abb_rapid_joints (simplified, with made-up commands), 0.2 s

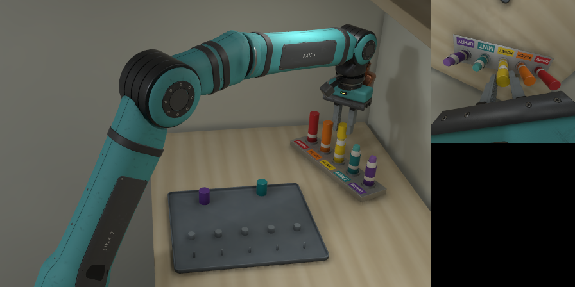R joints -45 26 74 0 80 -14, 658 607 123, 0 0 -100, -87 50 0, 26. Camera 486 -692 823, -10 86 -51, 99 12 0
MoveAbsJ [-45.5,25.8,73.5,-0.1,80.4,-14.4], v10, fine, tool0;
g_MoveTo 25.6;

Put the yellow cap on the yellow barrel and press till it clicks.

MoveAbsJ [-45.5,25.9,74.8,-0.1,79.0,-14.4], v60, fine, tool0;
g_MoveTo 0.4;
